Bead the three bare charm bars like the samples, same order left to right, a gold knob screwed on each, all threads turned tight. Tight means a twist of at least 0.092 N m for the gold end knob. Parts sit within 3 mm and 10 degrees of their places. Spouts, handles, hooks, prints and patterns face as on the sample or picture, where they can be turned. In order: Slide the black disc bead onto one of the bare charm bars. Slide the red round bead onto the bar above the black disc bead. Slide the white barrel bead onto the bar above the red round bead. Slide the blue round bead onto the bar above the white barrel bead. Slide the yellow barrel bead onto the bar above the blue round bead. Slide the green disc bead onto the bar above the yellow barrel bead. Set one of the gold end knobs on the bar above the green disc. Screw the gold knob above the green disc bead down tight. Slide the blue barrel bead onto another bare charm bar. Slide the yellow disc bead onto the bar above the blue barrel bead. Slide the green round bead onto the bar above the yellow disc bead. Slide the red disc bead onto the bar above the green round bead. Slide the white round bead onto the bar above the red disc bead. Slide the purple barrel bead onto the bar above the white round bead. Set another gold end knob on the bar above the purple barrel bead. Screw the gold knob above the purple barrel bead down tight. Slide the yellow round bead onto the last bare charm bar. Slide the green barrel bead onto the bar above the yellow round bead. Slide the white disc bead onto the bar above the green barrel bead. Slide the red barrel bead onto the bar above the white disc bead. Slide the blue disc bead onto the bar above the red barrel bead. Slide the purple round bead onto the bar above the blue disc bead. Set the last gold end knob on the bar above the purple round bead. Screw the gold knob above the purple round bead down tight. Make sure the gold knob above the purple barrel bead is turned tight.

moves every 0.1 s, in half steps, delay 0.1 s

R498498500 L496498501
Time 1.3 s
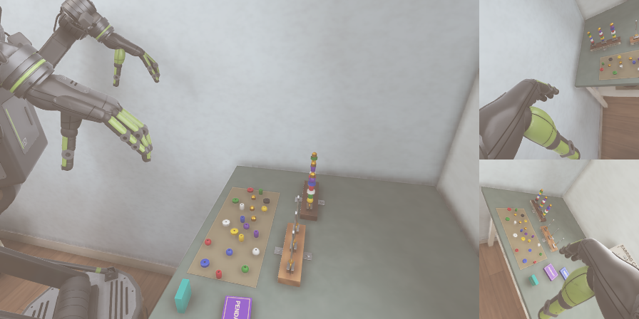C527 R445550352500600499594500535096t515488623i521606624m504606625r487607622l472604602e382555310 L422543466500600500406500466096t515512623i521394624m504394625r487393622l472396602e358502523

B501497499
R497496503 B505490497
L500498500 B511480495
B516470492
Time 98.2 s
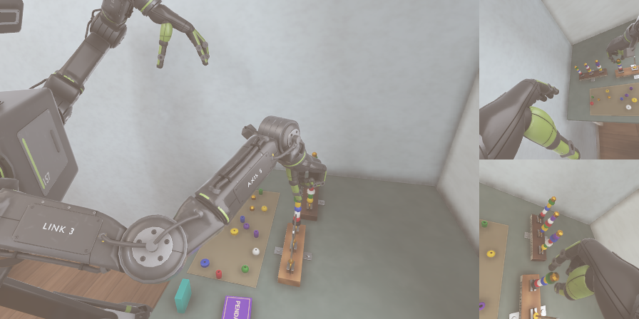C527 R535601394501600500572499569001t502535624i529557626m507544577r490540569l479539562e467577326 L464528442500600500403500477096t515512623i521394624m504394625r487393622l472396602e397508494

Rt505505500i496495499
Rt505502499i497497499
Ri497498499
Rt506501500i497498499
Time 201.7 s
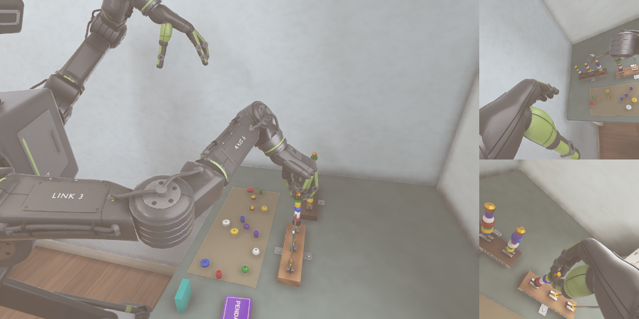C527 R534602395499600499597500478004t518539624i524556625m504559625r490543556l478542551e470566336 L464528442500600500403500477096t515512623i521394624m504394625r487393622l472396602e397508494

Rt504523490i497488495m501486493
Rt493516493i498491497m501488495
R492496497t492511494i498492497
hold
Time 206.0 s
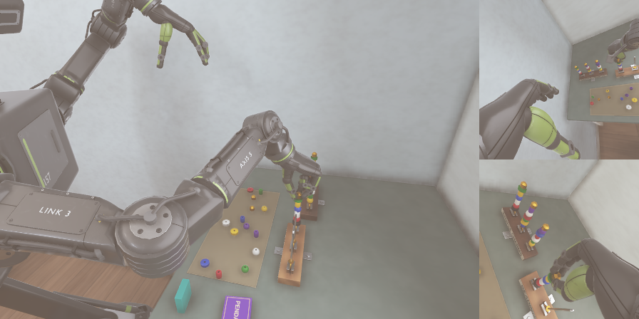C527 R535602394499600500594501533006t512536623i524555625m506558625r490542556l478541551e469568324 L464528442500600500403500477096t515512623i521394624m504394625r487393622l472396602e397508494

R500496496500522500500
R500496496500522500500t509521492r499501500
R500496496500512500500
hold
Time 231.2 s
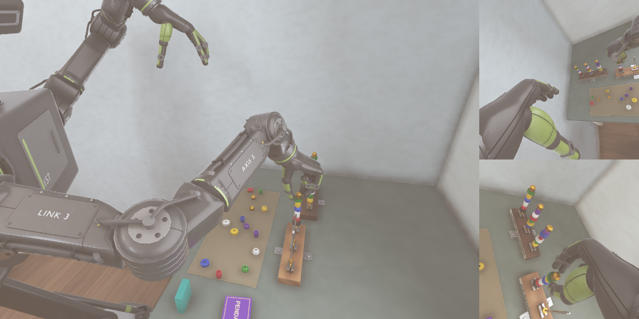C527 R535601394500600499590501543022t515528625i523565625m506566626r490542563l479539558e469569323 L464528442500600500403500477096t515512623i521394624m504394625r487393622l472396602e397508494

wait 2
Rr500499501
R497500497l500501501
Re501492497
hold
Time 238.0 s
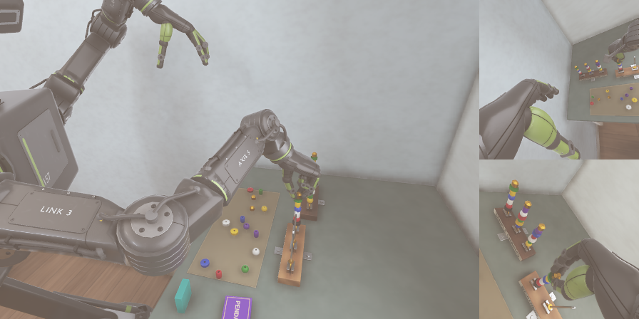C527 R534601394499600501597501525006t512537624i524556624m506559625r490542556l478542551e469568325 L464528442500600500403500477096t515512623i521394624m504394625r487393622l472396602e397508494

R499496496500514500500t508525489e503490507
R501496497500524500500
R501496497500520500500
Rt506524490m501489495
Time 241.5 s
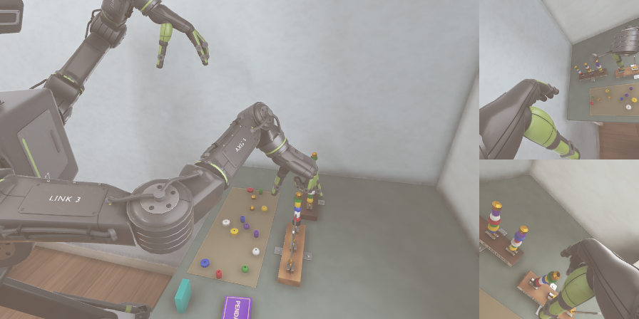C527 R534601394499600500599501487064t515492624i515598626m506544575r490540565l479539559e470566333 L464528442500600500403500477096t515512623i521394624m504394625r487393622l472396602e397508494

R490472502502498499500t500512500i500493499
R481476507502496499500t500511500i500491500
R469494509502492499500t500512500i500489500
R459512516504488500500t500511500i500490500
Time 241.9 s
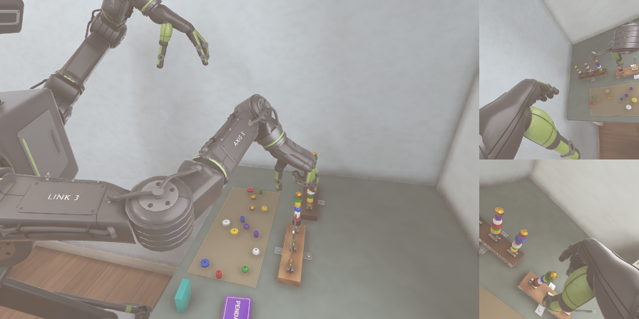C527 R532596396500600501599501489040t515509625i515585626m506544575r490540566l479539560e470565332 L464528442500600500403500477096t515512623i521394624m504394625r487393622l472396602e397508494

R457522516505486502500t500510500i500489500
R459524516505484502500t500509500i500488500
R460528513505484502500t500509500i500487500e496518478
R462526512506484500500t500510500i500493500
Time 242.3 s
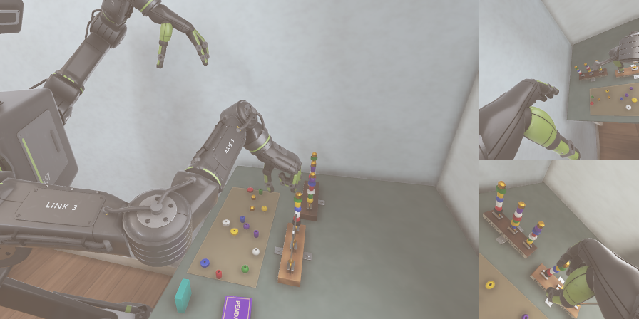C527 R523601399498600504600502500021t515522625i515571626m506543574r490540566l479539560e469570327 L464528442500600500403500477096t515512623i521394624m504394625r487393622l472396602e397508494

R464524512506484500500t500504500i500495500
R466524513505482502500t500504500
R468524512505482502500t500504498i500493498m500500499l500500499
R468524512506484500500t500502500i500499500m501500500l500500499
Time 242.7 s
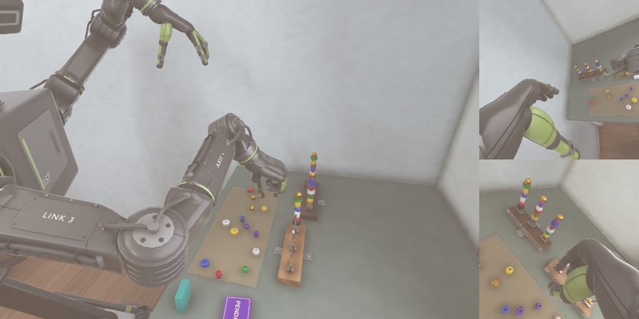C527 R516607402497600508599502513011t515529625i515564626m506543574r490540566l479539560e468575323 L464528442500600500403500477096t515512623i521394624m504394625r487393622l472396602e397508494

R467526510506484500500m501500500l500501500
R467526510505482502500m500500501l500500501
R466528513505482502500i500501500m499500500
R466530513506484500500
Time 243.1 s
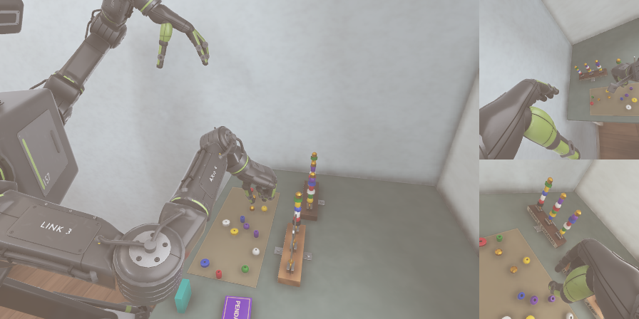C527 R509613405495599512597502525009t515530625i515564626m507543574r490540566l479539560e466580320 L464528442500600500403500477096t515512623i521394624m504394625r487393622l472396602e397508494

R466532513506486500500
R467530510504486500500
R474526510503490501500
R479522508503492501500
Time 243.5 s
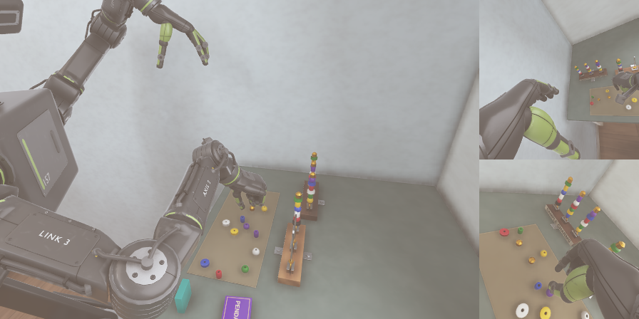C527 R502620408494599515593501536009t515530625i516564626m506543574r490540566l479539560e464584318 L464528442500600500403500477096t515512623i521394624m504394625r487393622l472396602e397508494

R483518506503494501500
R488514502
R492506501502498499500
R494502500
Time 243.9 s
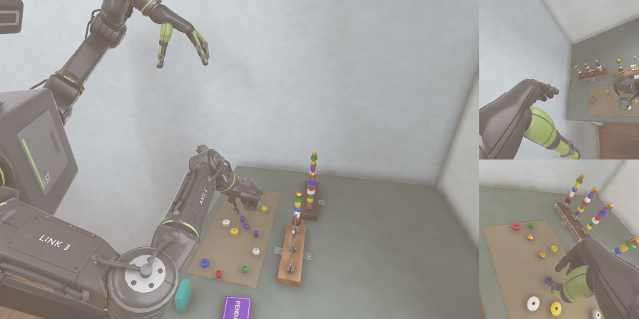C527 R499624410493598516592501539009t515530625i516564626m506543574r490540566l479539560e463587318 L464528442500600500403500477096t515512623i521394624m504394625r487393622l472396602e397508494

hold
hold
hold
R500514500
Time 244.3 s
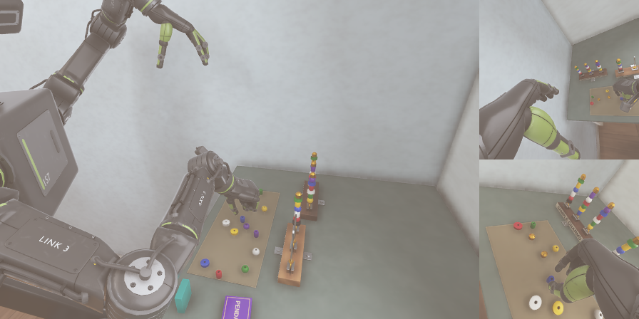C527 R499625410493598516592500539009t515530625i516564626m506543574r490540566l479539560e463587317 L464528442500600500403500477096t515512623i521394624m504394625r487393622l472396602e397508494

R500528500
R497532499e496508501
R499526498t500506500i500494500
R499518498
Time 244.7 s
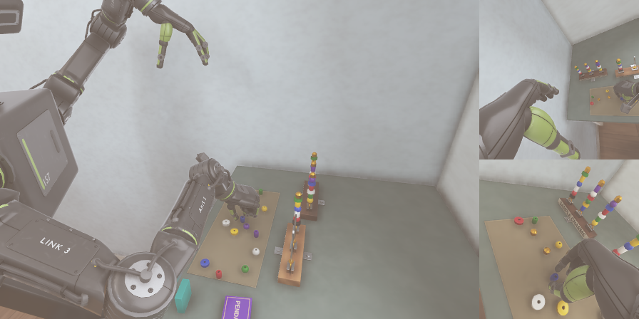C527 R499631410493598516592500539007t515531625i516563626m506543574r490540566l479539560e462589317 L464528442500600500403500477096t515512623i521394624m504394625r487393622l472396602e397508494

R497510499t500506500i501494500
Rt500502499i500497499
Rt500504498i501495498m500500498r500500499l500500498
Rm500500497r500500497
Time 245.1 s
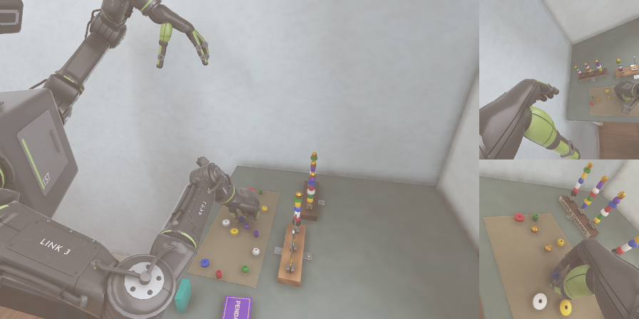C527 R499633410493598516592500539002t515534625i516559626m506544574r490540566l478539560e461590317 L464528442500600500403500477096t515512623i521394624m504394625r487393622l472396602e397508494

Rl501500497
Rm500500497l501501498
Ri500497499r500501498
R499494498
R500468496
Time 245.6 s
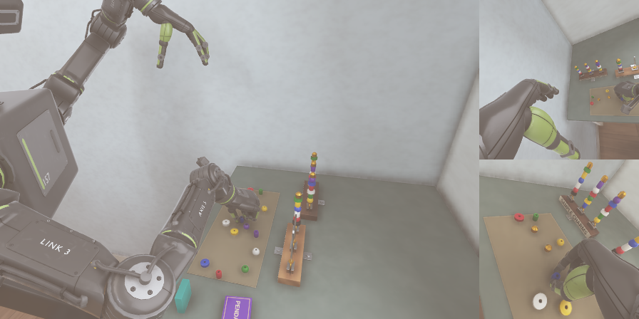C527 R499633410493598516592500539002t515534624i516558625m506544570r490541562l479540557e461590317 L464528442500600500403500477096t515512623i521394624m504394625r487393622l472396602e397508494

R507440491
R518420480
R530412467
R543414454
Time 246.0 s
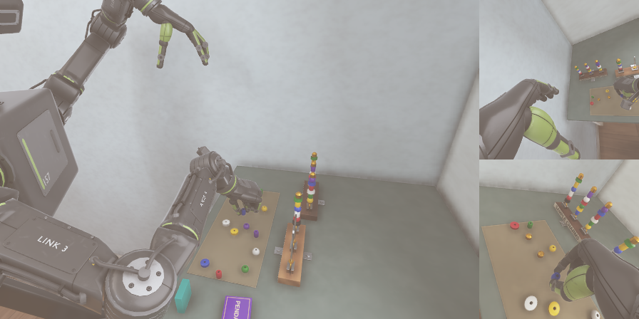C527 R502620407493598516592500539002t515534624i516558625m506544570r490541562l479540557e464582315 L464528442500600500403500477096t515512623i521394624m504394625r487393622l472396602e397508494

R550424447
R553432443e506454470
R557438440
R561444434
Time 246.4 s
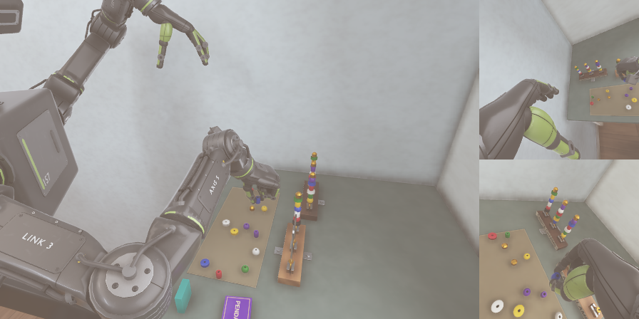C527 R513604395493598516592500540002t515534624i516558625m506544570r490541562l479540557e465573308 L464528442500600500403500477096t515512623i521394624m504394625r487393622l472396602e397508494

R563452434
R558464439
R549476447
R532488465
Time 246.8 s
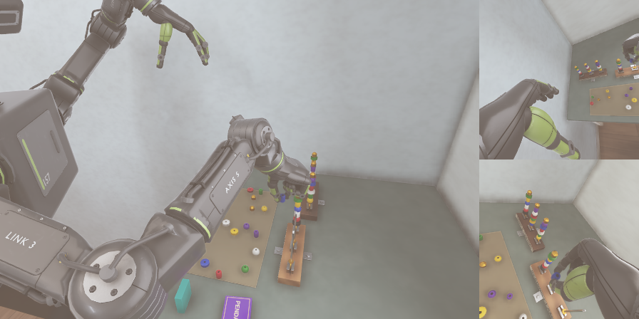C527 R526595382492598516592500540002t515534624i516558625m506544570r490541562l479540557e464569304 L464528442500600500403500477096t515512623i521394624m504394625r487393622l472396602e397508494

R518494480
R505498492
R499498498
hold
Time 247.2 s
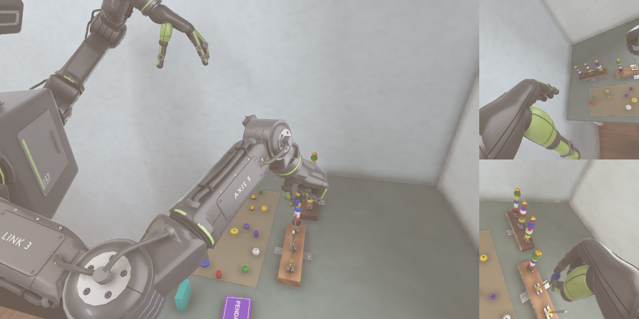C527 R530594378493598516592500540002t515534624i516558625m506544570r490541562l479540557e464568304 L464528442500600500403500477096t515512623i521394624m504394625r487393622l472396602e397508494

hold
Rt501504499m500500499l500500499
hold
hold
hold
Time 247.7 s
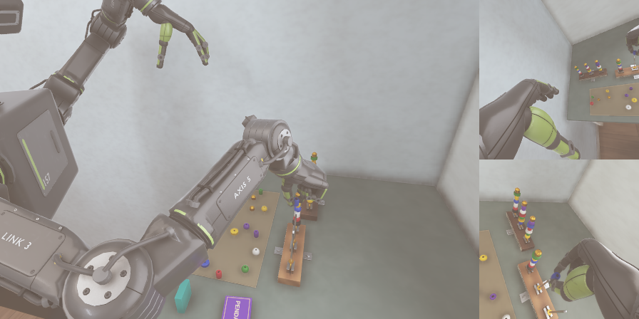C527 R530594378493598516592500540002t515534624i516558625m506544569r490541562l479540556e464568304 L464528442500600500403500477096t515512623i521394624m504394625r487393622l472396602e397508494

R499506503499500498500
R501514504499500496500
R501518502
R498516501
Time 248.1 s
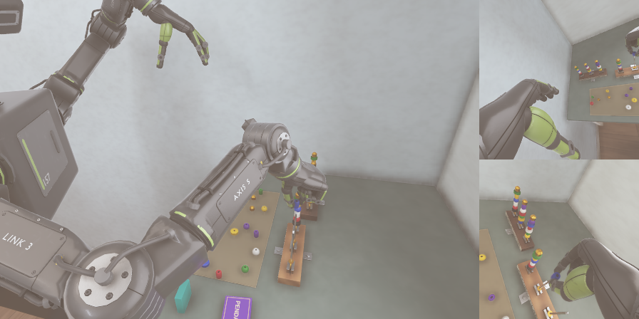C527 R531597378494599516592499540002t515534624i516558625m506544569r490541562l479540556e464570304 L464528442500600500403500477096t515512623i521394624m504394625r487393622l472396602e397508494

R497516499
R497518499
R497536499
R498558501
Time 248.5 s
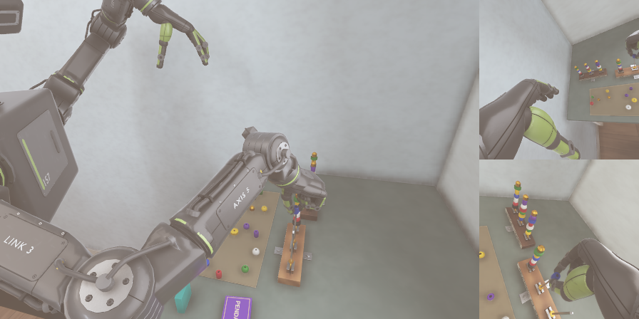C527 R531603378494599516592499540002t515534624i516559625m506544569r490541562l479540556e463573304 L464528442500600500403500477096t515512623i521394624m504394625r487393622l472396602e397508494

R498578501
R498586501e489534500
R497566499e491524499
R497538499t501503499e496512500
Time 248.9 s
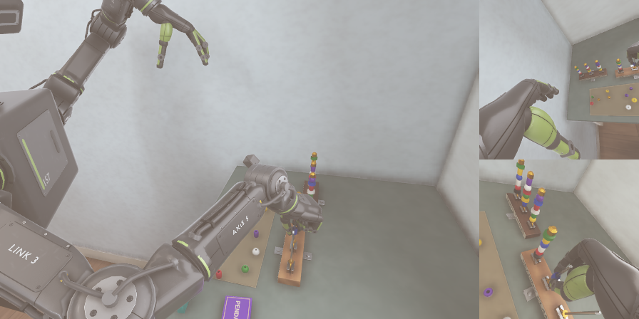C527 R531619378494599516592499540002t515534624i516559625m506544569r490541562l479540556e461579303 L464528442500600500403500477096t515512623i521394624m504394625r487393622l472396602e397508494

R497516499t500501500i500499500e498508501
Rt500499500i500501500
Rt500497500i500503500
Rt500496500i500503500
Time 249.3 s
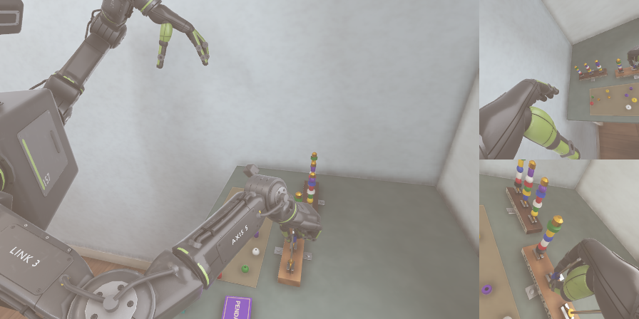C527 R531622378494599516592499539004t515533624i516560626m506544569r490541562l479540556e461580303 L464528442500600500403500477096t515512623i521394624m504394625r487393622l472396602e397508494

Rt500498500
Rt500499500i499503500m500500502r500500502l500500501
Rl500500502
Rm500499503l500499502
Rm500500502r500500502l500499502
Rm500500502
Rm500500502r500500502l500500502
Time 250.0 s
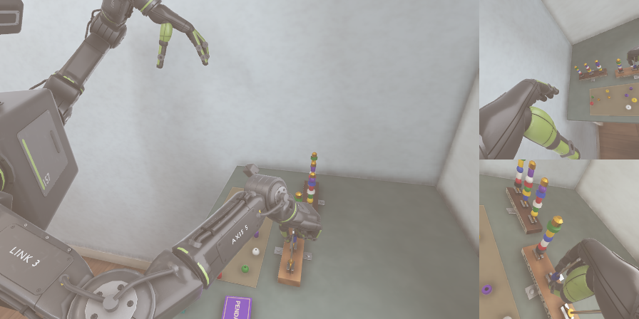C527 R531622378494599516592499539008t515530624i515564626m506544573r490541565l478539559e461580303 L464528442500600500403500477096t515512623i521394624m504394625r487393622l472396602e397508493

Rr500499501
R498494501
R498470501
R498440501t500496500i500503500
R499416498
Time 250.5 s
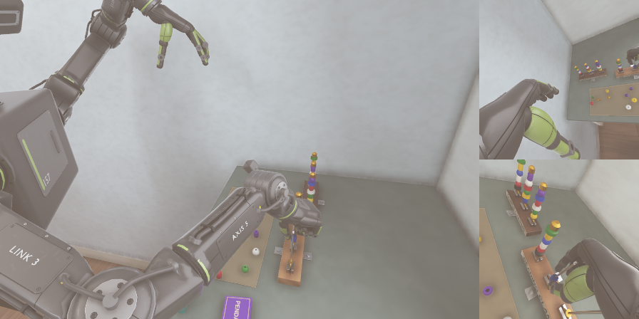C527 R531616378494599516592499539009t515530624i515565626m506543574r490540566l478539560e462578303 L464528442500600500403500477096t515512623i521394624m504394625r487393622l472396602e397508493

R494410502
R470438516500506500500
R443476530501512502500
R428512536501518502500
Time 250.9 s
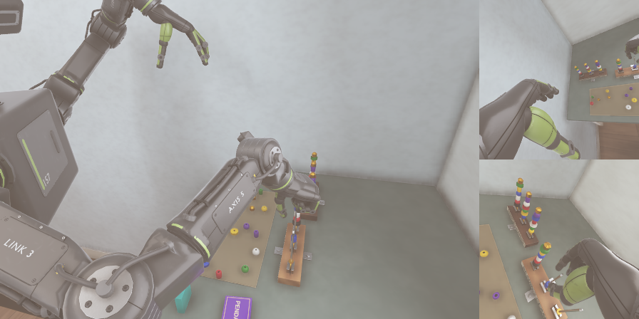C527 R525603382495599516594499535014t515527624i515567626m506543574r490540566l478539560e463573303 L464528442500600500403500477096t515512623i521394624m504394625r487393622l472396602e397508493

R420536539500524500500e496520506
R419548541500528500500
R421550540501528502500
R423552540499528503500
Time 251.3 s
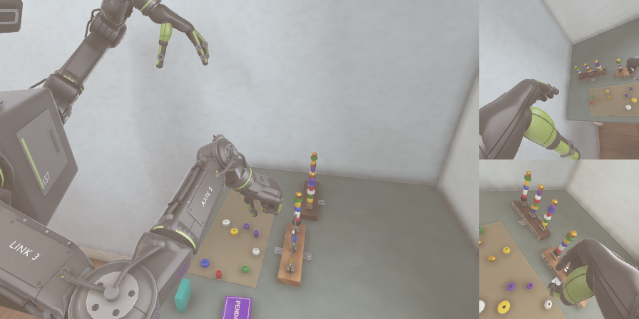C527 R508613390498599517599499516014t515527624i515567626m506543574r490540566l478539560e462580305 L464528442500600500403500477096t515512623i521394624m504394625r487393622l472396602e397508494

R427552538499526503500
R439548531501520502500
R451542523500514500500
R467528515500508500500
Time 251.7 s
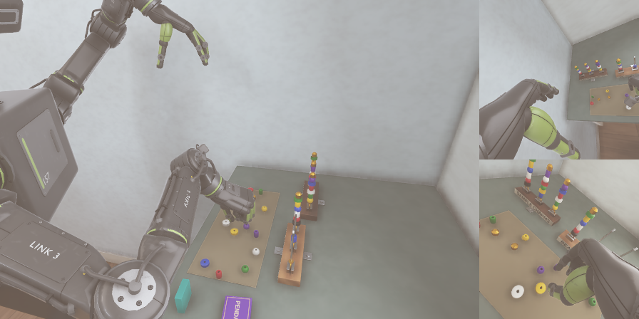C527 R495623397500599517600500500014t515527624i515567626m506543574r490540566l478539560e461588313 L464528442500600500403500477096t515512623i521394624m504394625r487393622l472396602e397508494

R483514506
R494504502
hold
hold
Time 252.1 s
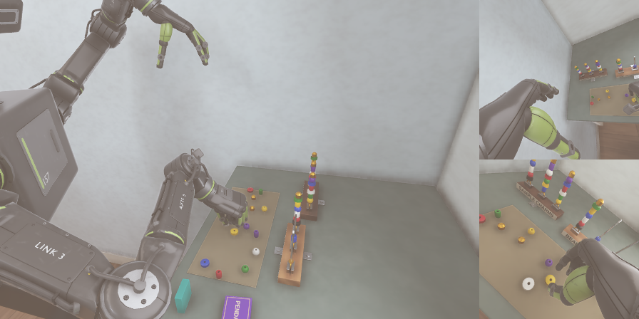C527 R493625398500599517600500499014t515527624i515567626m506543574r490540566l478539560e460590314 L464528442500600500403500477096t515512623i521394624m504394625r487393622l472396602e397508494

R497498499
R497502499
R497514499e500500500
R499528498
R499530498500502500500
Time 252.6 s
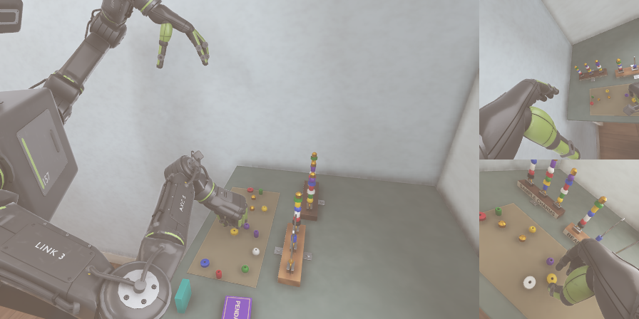C527 R493629398500599517600500499014t515527624i515567626m506543574r490540566l478539560e460590314 L464528442500600500403500477096t515512623i521394624m504394625r487393622l472396602e397508494

R499528498t500505500i500495500
R498518501
R497508499t500505500i500494500
R497502499t500499500i500498500
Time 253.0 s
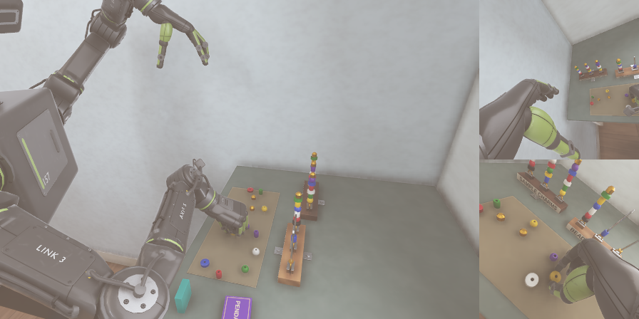C527 R493633398500599517600500498008t515530624i515563626m506543574r490540566l478539560e459592314 L464528442500600500403500477096t515512623i521394624m504394625r487393622l472396602e397508494

Rt500502499i501496498m500500499r500500499l501500499
Rm500500497r500501498l501500498
Rt500504499i500495499l501500497
Ri500496500m500500497r500501498
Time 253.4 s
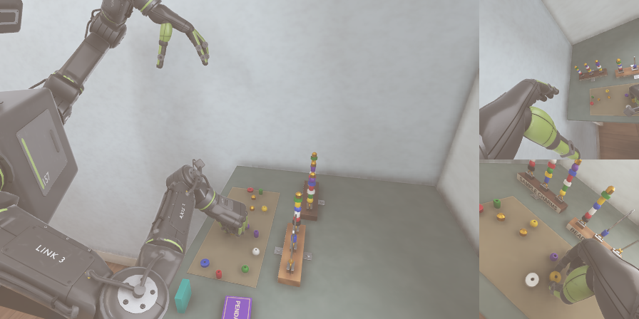C527 R493633398500599517600501498008t515530624i516562625m506544572r490541564l479539558e459592314 L464528442500600500403500477096t515512623i521394624m504394625r487393622l472396602e397508494

hold
R499496498
R501472497500496500500
R507442495500494500500
